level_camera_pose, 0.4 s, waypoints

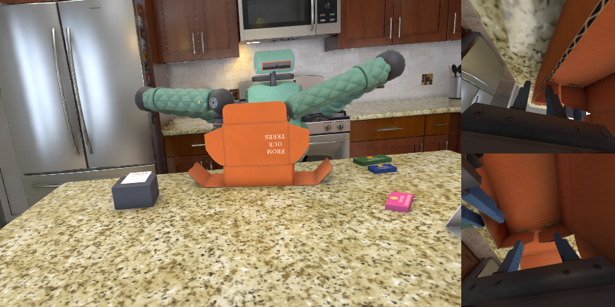R -40 310 1152, 0 100 -1, -13 -1 -99, 61. L 34 329 1223, -63 77 9, -13 0 -99, 30. Base. Camera 1307, -2 24 97, 100 8 0
R490578538500600499487499401061 L508582556437577509487500401030 B500500500

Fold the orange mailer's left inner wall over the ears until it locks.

R490579538500600500487500401061 L526571551449585507457482411015
